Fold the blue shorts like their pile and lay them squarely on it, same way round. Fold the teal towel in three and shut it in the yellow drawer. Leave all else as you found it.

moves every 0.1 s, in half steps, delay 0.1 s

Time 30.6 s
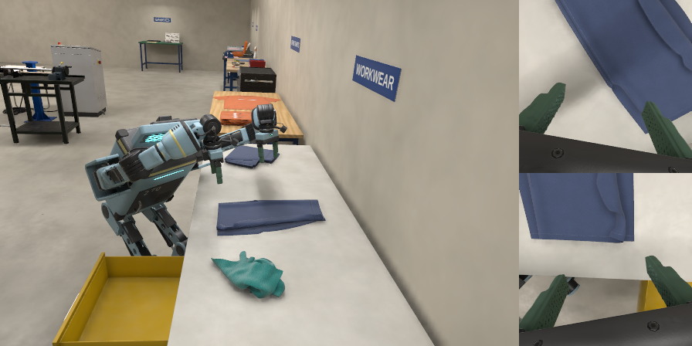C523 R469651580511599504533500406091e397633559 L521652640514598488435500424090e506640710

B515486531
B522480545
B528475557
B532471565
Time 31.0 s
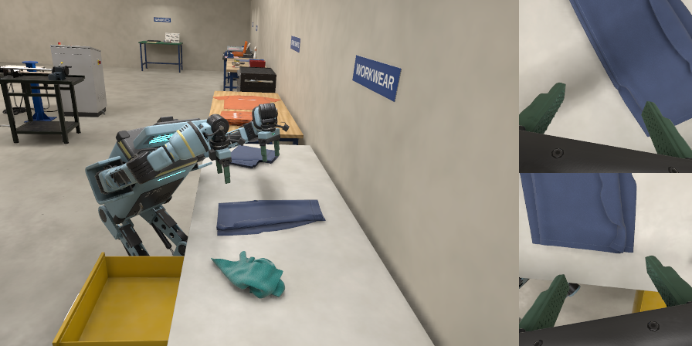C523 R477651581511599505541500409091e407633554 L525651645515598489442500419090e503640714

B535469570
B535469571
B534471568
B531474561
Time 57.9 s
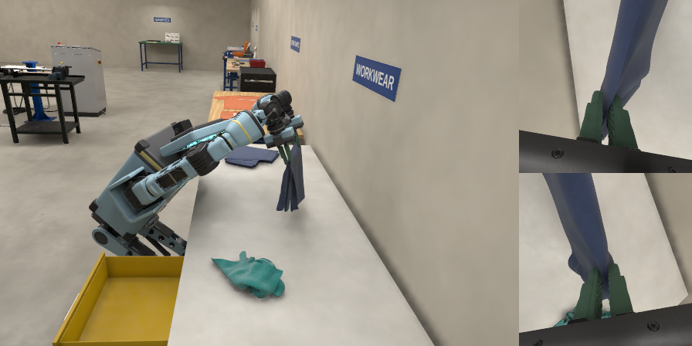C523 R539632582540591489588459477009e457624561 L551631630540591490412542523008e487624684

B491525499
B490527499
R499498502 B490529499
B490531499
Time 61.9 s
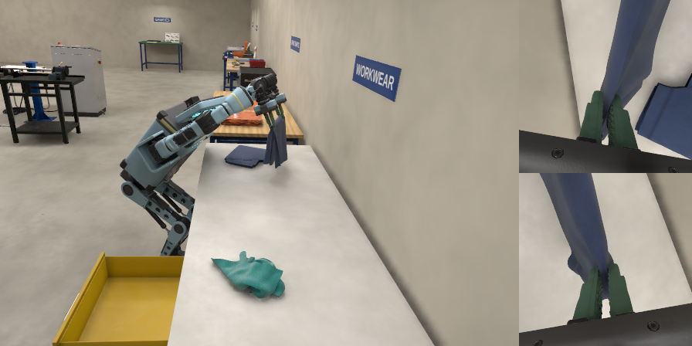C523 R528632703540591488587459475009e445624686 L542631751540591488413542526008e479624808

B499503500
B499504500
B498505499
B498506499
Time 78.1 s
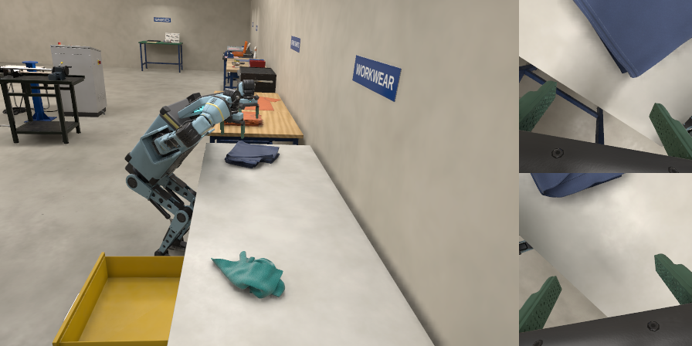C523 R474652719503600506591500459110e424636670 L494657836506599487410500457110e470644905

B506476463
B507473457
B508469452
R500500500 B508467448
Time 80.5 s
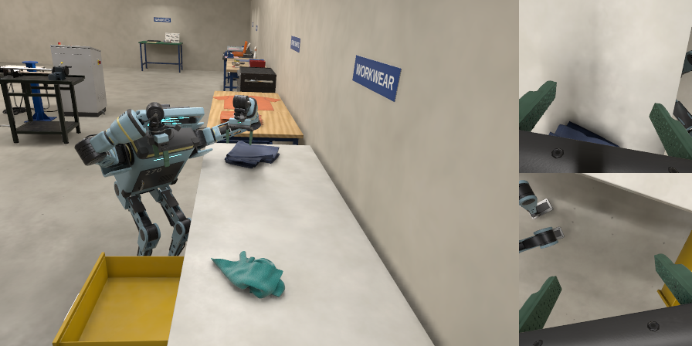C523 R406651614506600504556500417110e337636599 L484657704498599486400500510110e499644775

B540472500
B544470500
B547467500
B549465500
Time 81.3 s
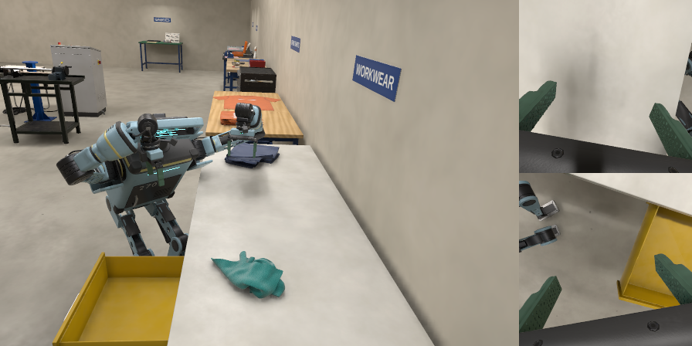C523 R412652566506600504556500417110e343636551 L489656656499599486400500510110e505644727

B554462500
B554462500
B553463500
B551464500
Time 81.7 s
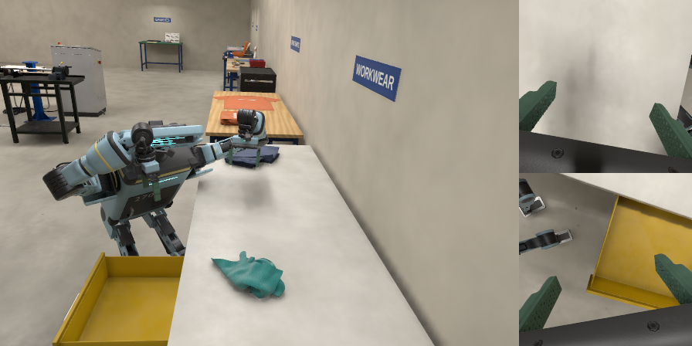C523 R415652537506600504556500417110e347636522 L493657627498599486400500510110e508644698

B549465500
B547467501
B544469501
B540472500
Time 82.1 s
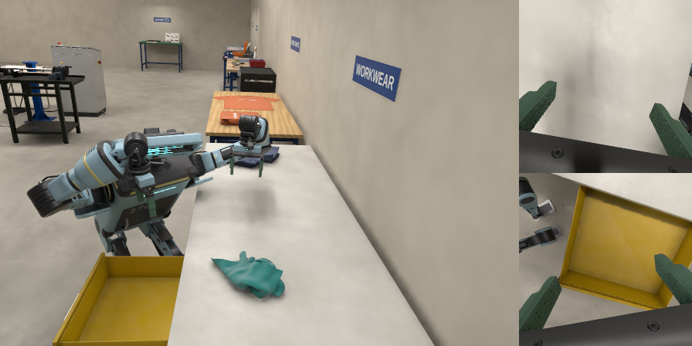C523 R419652511506600504556500417110e350636495 L496657600499599486400500510110e511644672

B536474500
B533477500
B528480500
B523484500
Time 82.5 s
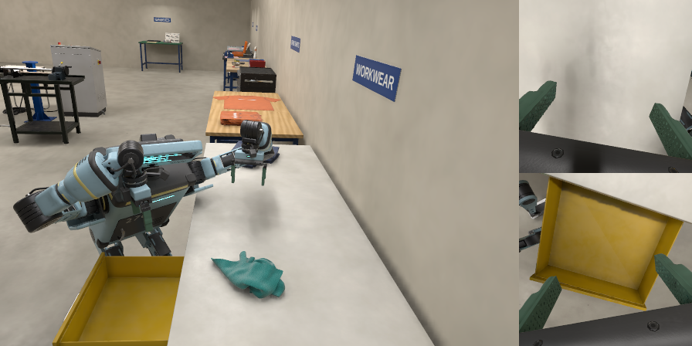C523 R421652491506600504557500417110e353636475 L499657580499599486400500510110e514644652

B518488500
B513491500
B507495500
hold
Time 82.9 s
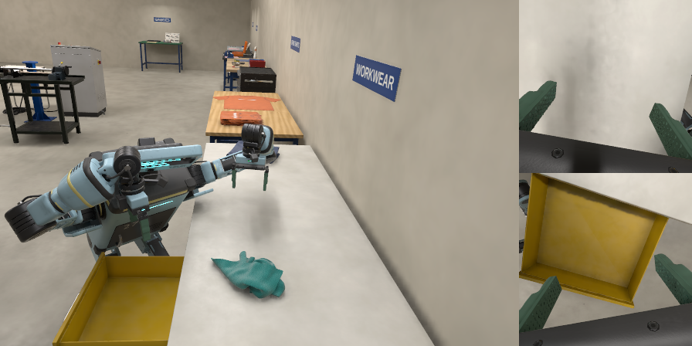C523 R423652480506600504556500417110e354636465 L500657570498599486400500510110e515644642

hold
hold
hold
hold
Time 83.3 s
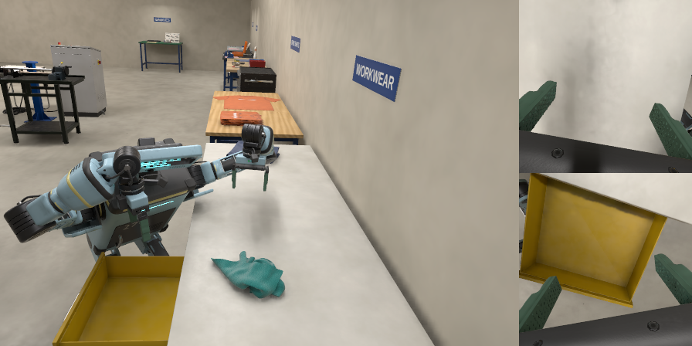C523 R423652480506600504557500417110e354636465 L500657570498599486400500510110e515644641

hold
hold
R514512512500512496495 L508508480497488505495
R528524524500524491489 L516516461494476511490
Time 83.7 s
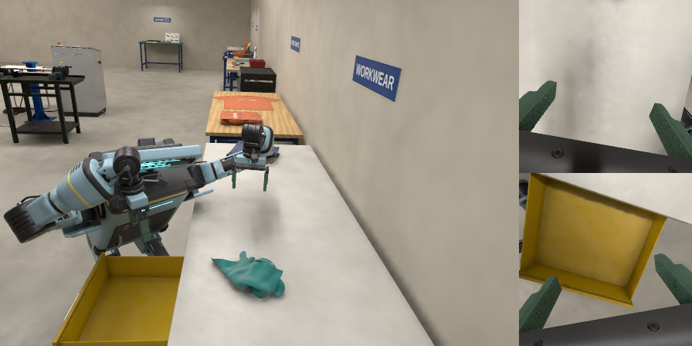C523 R423652480506600504555500417110e354636465 L500657569498599485400500509110e515644641

R534530529498528490500 L519522451495472513500
R536530530498528490495 L519520451493472512494
R534530529498528490500 L518518453494472511500
R533528531500528491495 L520518454494472511495
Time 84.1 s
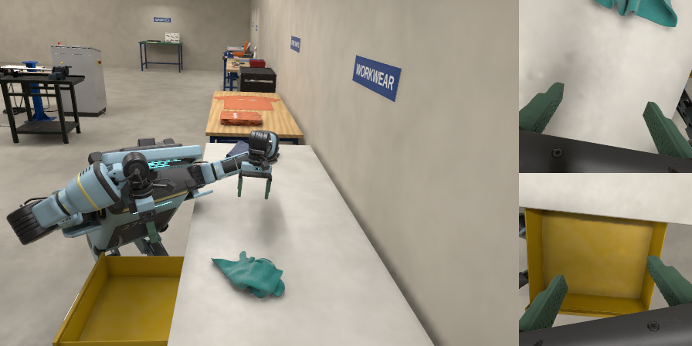C523 R430658487514599501537495407094e356638464 L504661559492598480401490488094e517645637

R533528528500528491500e512496504 L518520453493472512500
R533528528498528490494 L518520453493472512494
R534528529499528488500 L519518451493472512500e502502483
R534528529499528488495 L521518452493472512495e502502483
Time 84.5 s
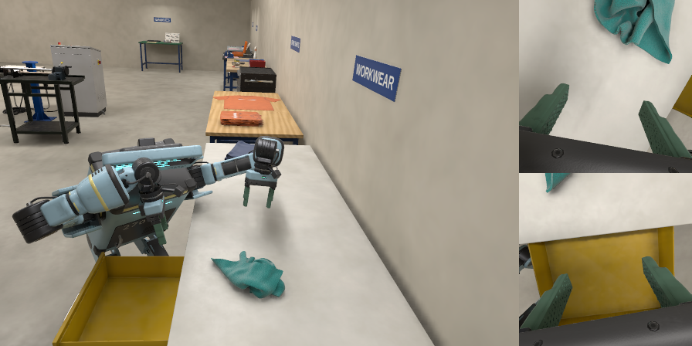C523 R437665493521598496516492402083e359637465 L508665549488596474408480468083e518647632

R533530527498528490500 L520518454493472512500e502502483
R533528528498528490494 L518520453494472511495e503506477
R533528528501528489500e531508505 L521518452494472511500e503508477
R531528527501528489495e538516504 L521518452493472512494
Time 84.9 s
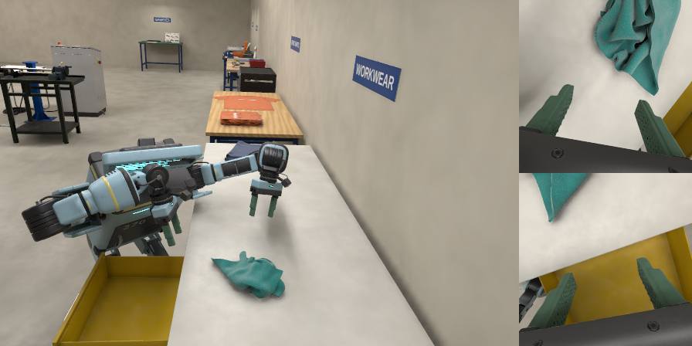C523 R445671500527596490494491401072e364637467 L512669538485593468419470450073e518648628

R533528528498528490500e539512507 L521518452493472512500
R533528528498528490495 L520520454493472512495
R533528528498528490500 L520518454493472512500
R532528526498528490494 L521518452493470512494
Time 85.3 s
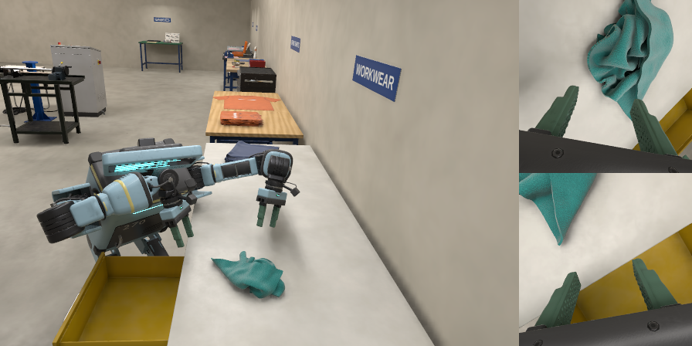C523 R452677506531593483472492404062e373639468 L517673528484590460435460436062e519649623

R533528528499528488500 L521518452494472511500
R533528528499528488495 L521518452494472511495
R531528527498528490500 L521518452493472512500
R531528527498528490495 L521518452492472511495e499504477
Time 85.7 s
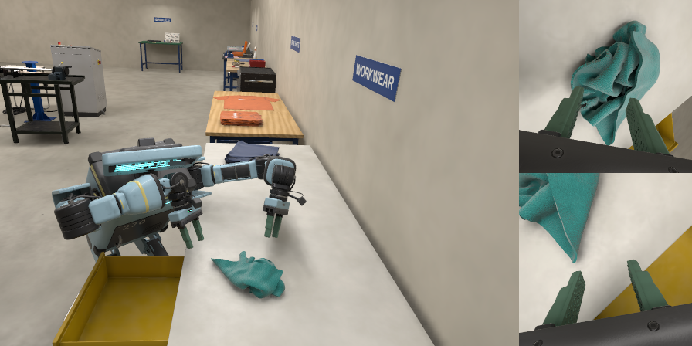C523 R459683512534591475452494413051e382638473 L521677517485587453454452425051e519652617

R531528527498528490500 L521518452493472512500
R531528527500528491494 L521516452494472511494
R531528527501528489500 L522518453494472511500
R529528527498526490500e542500536 L521518457494472511500
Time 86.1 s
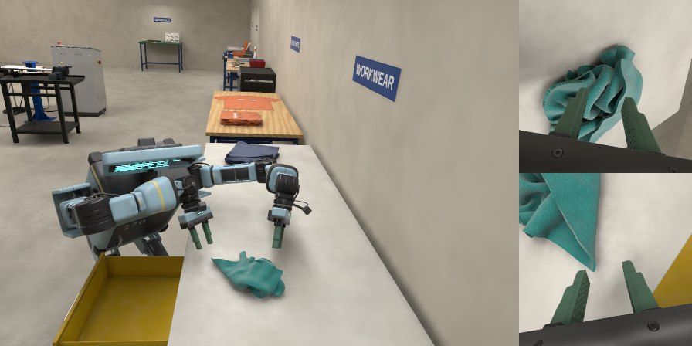C523 R465690518534588467434498425040e392639479 L526681506488584447475445420040e518653610

R518516516499516493500 L511512474496482507500
L505502491
R498500499
hold
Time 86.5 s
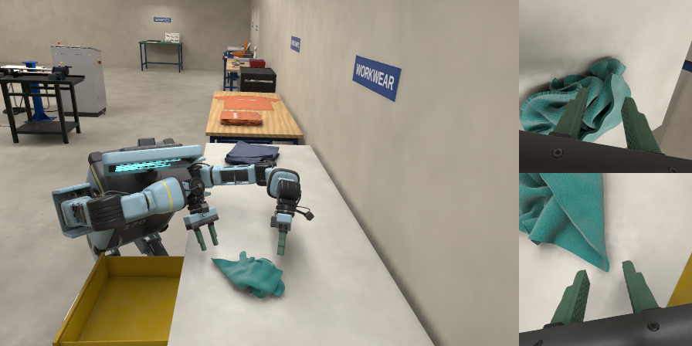C523 R469693521534587463427500432040e397639484 L528683502490582444486443419040e518654607

R501502498 L498504499498500499496
R506510497499500502500 L500514487493500501500
R510520494 L501526471487502502496
R513526493 L501534464483502502500
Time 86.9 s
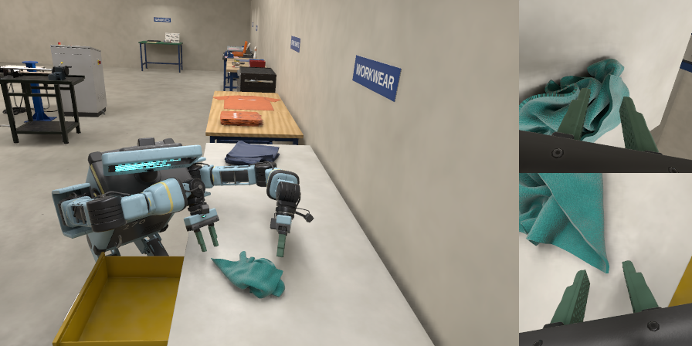C523 R469694520534587463427500432040e398640484 L528685500490580441486440421032e518656607

R513528493 L501532464483500502500
R510524494 L499526472
R508520493 L498522478
R507520490 L498520483
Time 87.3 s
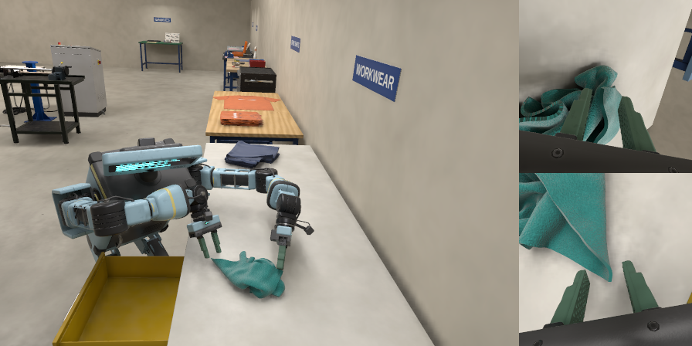C523 R472700519534587463427500432040e399643484 L528691493488574434487433427032e519662604

R507520490 L498520483e496502486
R509520491 L496520482
R506518492 L497518485
R505512496 L498512490
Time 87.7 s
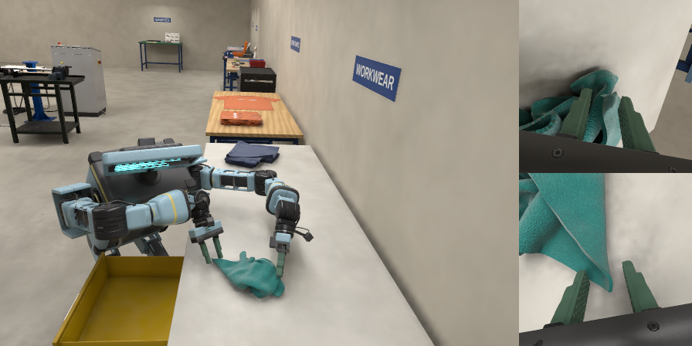C523 R473704517534587463427500432040e400646483 L527696489488574434487433427032e518663601

hold
hold
hold
R500500500500500500490 L500500500500500500492
R501498498500500500480 L500500500500500500484
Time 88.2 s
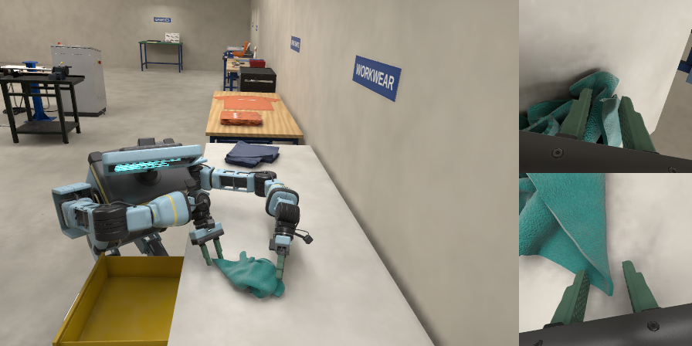C523 R474705517534587463427500432040e400647483 L527697488488574434487433427032e517663600

hold
R501500498500500500484 L502498501500500500492
R501500498
R501500498500500500495 L501498503
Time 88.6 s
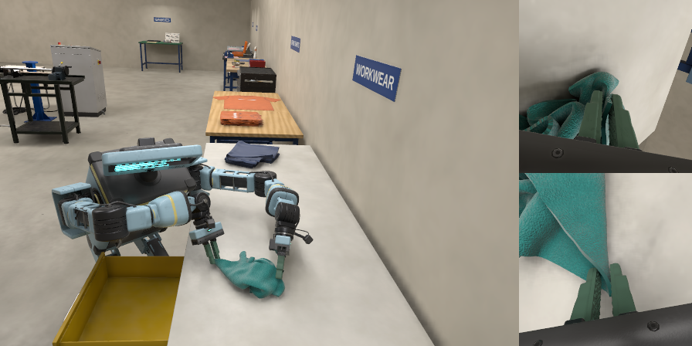C523 R474705516534587463427500432009e400647483 L527697488488574434487433427008e517663600

R501500498501500498495
R503500499
hold
R500500500
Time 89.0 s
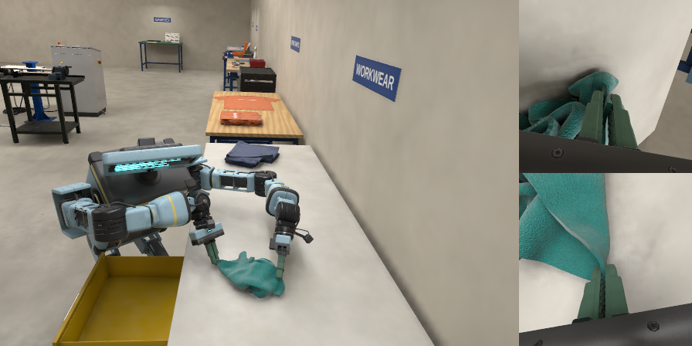C523 R474705516534587464427500432003e400647482 L527696489488574434487433427008e518663600

hold
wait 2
L500500500500500500503
L500498500500500500514
hold
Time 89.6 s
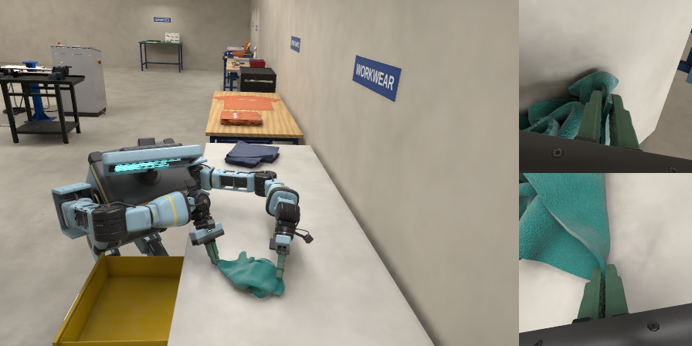C523 R474705516534587464427500432003e400647482 L527696489488574434487433427017e518663600

hold
L503498499
L506494501
L507492504
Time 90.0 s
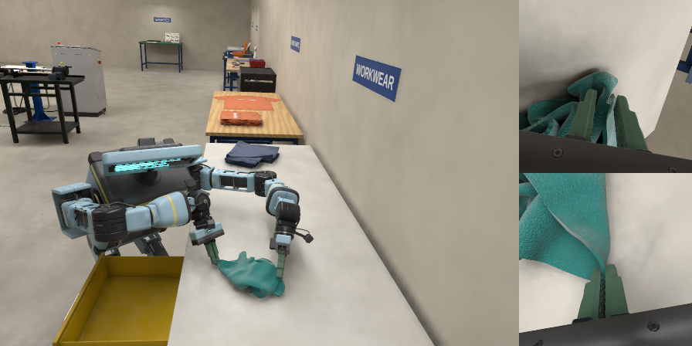C523 R474705516534587464427500432003e400647482 L528696488488574434487433427022e517663600

L507492504
hold
hold
hold
hold
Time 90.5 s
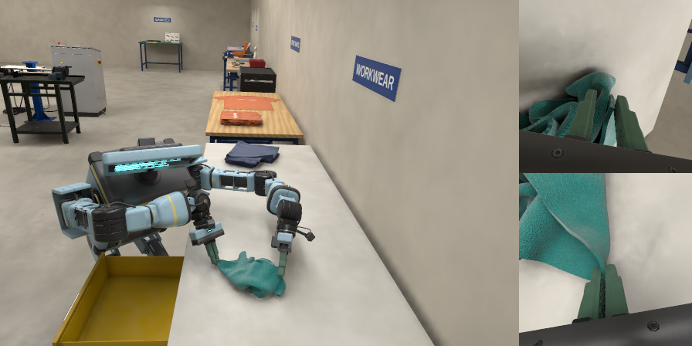C523 R474705516534587464427500432003e400647482 L529694489488574434487433427022e517663600

L500500500499500502490
L500500500499500502490
L501500503500500500493
hold
L500500500
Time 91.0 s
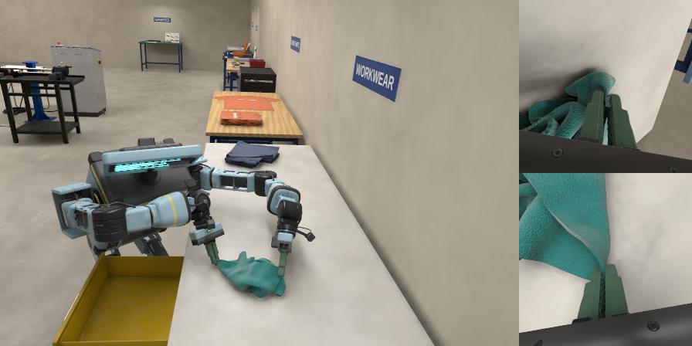C523 R474705516534587464427500432003e400647482 L529694489488574434487433427007e518663600

L500500500500498500495
hold
L500500500500500500500
hold
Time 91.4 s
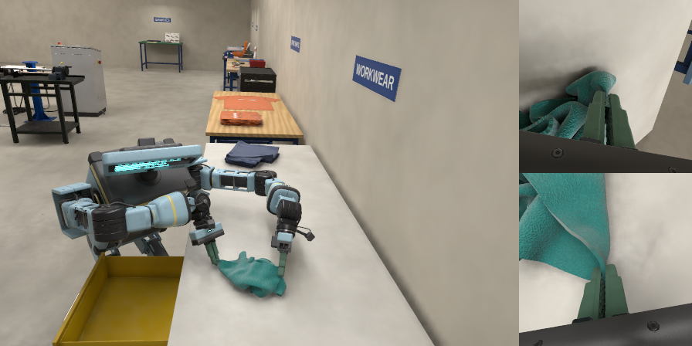C523 R474705516534587464427500432003e400647482 L529694489488574434487433427004e518663601

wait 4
R500498500 L500496500
R500490500e500502500 L500490500e498502499
R500480500e501506498 L500480500e497502496
R500472500e501502498 L500470500e494498495
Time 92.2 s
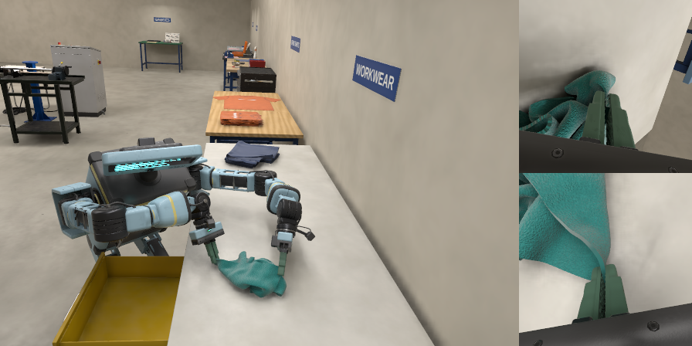C523 R474704516534587464427500432003e400647482 L529693489488574434487433427004e517663600

R498466499e498494499 L499464502e491488495
R500456500e496484503 L500454500e489476494
R500452500e498486504 L500452500e489476492
R500446500e498482504 L500446500e489474492
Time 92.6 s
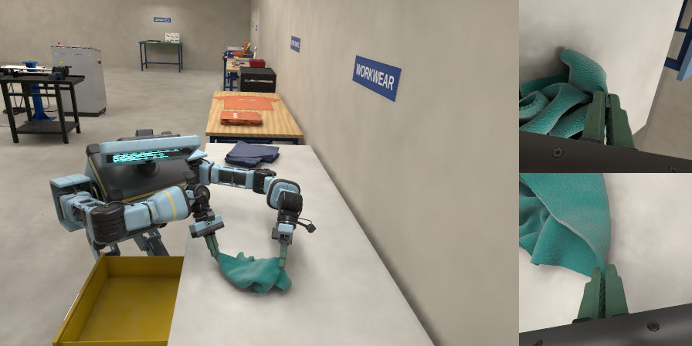C523 R474696516535586464427501432003e399646482 L529685489488574434487433427004e516660599

R500452500498500499500e497478505 L500450500e489470494
R500460500e497476505 L498458499e489472494
R500460500e497474505 L500462500e491470495
R501458498e497474505 L500460500e491468495
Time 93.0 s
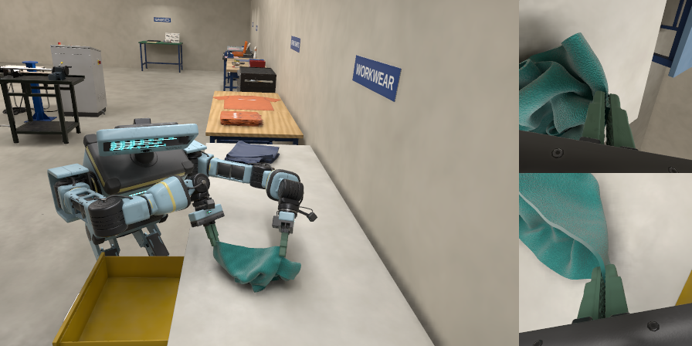C523 R474684516535586463427500432003e399639483 L529673489488574434487433427004e513652597

R500458500e497472505 L500456500498500499500e491468495
R500456500e497470505 L501454498e491464495
R500456500e497470505 L500456500e492464494
R500458500e497472505 L500458500e492464494
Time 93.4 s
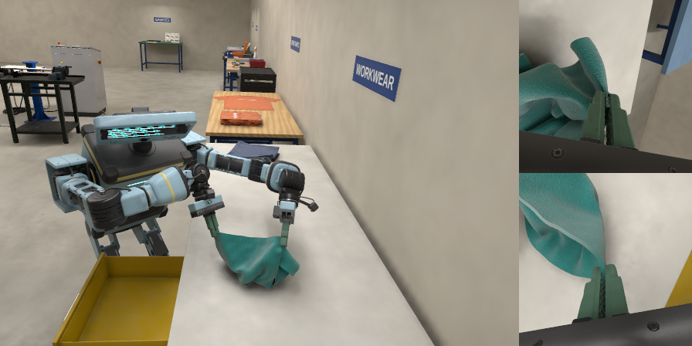C523 R474675516535586463427500432003e398635484 L529665489489574433487432428004e511647596

R500458500e497470505 L500460500e490464493
R500454500e497468505 L500450500e490460493
R500450500e499466506 L500450500e490460493
R500456500e499468506 L500454500e490462493
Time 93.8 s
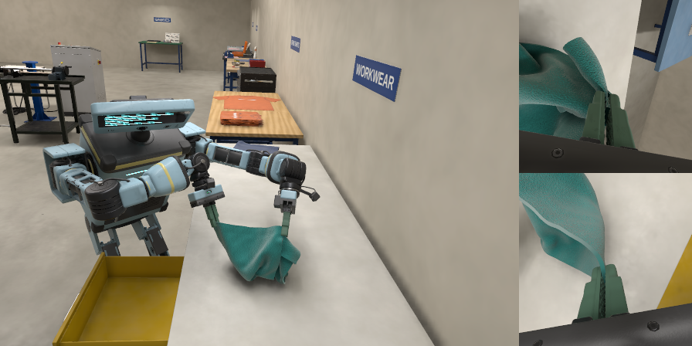C523 R474666516535586463427500432003e398628485 L529655489488574433487432428004e509638595

R500462500e497470505 L500462500e489466494
R500458500e496468507 L500456500e489460494
R498456499e496466507 L500456500e488458493
R498454499e495466509 L500454500e488458493
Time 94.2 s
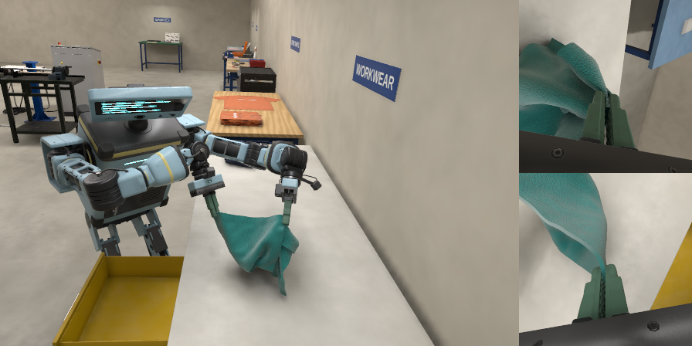C523 R474656516535586463427500432003e397621487 L529645489489574433487432428004e507630594

R500460500e495468509 L500460500e487460495
R500460500e496468512 L500458500e485460494
R500460500e494470511 L500458500e483458493
R500464500e493472512 L500462500e481460492
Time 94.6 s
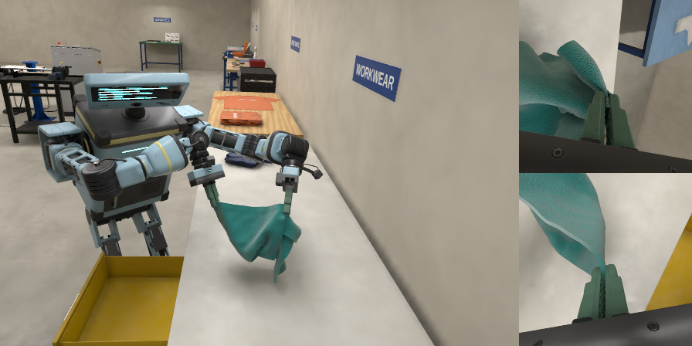C523 R474647516535586463427500432003e396614488 L529635489489574433487432428004e504621592

R500466500e493472514 L499466502e479460493
R500466500e490474515 L498468499e473456491
R498474499e489476517 L500476500e470454489
R498486499e492490516 L500488500e473466488
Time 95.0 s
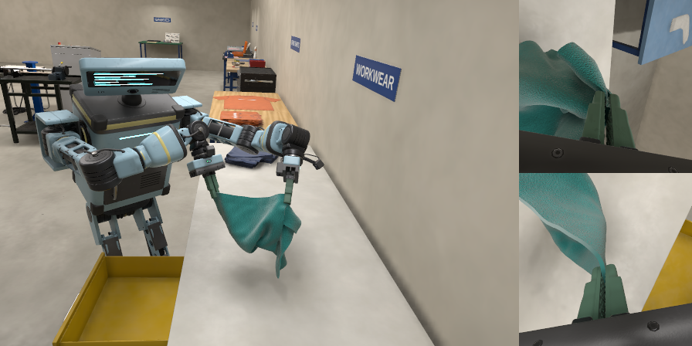C523 R474638516535586463427500432003e394607491 L529627489488573433487432428004e499611590

R500496500502500501500e498506512 L501498498502500501500e481484488
R500506500e503516506 L501512498e492502489
Re504510502
hold
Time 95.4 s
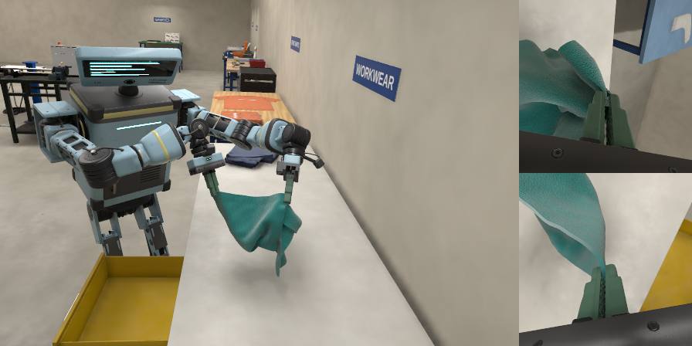C523 R474638516534587464427500432003e393608494 L529628489488574434487433427004e495608588

hold
R499496502500500500500
hold
hold
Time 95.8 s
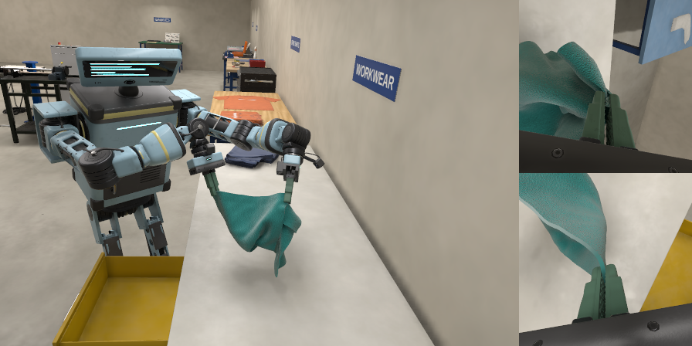C523 R474637516534587464427500432003e393608494 L529627489488574434487433427004e495607588

R500498500
hold
hold
hold
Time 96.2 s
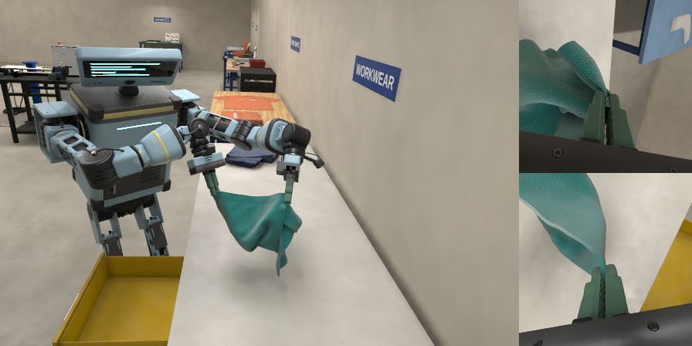C523 R474637516534587464427500432003e393608494 L529627489488574434487433427004e495607588

hold
hold
hold
hold
